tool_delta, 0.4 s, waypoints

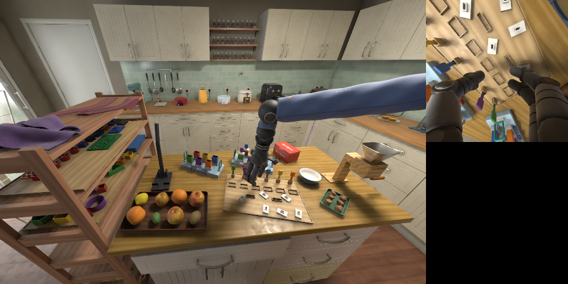R 221 526 548, -2 100 -1, -75 -2 -67, 50, tips 0 -37 177, 15 35 179, -15 35 178. Base. Head -5 30. Camera 640, 0 50 87, 100 0 0

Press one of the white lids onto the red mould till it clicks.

R556485552500501508499t500500500i500500500m500500500 B500500500 E501500
